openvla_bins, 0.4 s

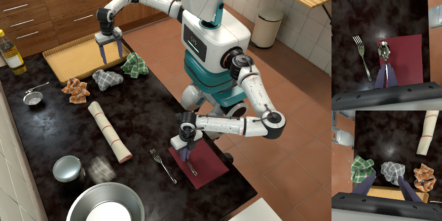R -285 -280 1500, 0 64 77, -85 40 -34, 82. L 84 208 1245, -1 64 77, 86 -39 33, 6. Base. Camera 1897, 0 -64 -77

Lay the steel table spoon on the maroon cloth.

128 128 128 128 128 128 163 162 130 141 127 127 126 0 128 128 128
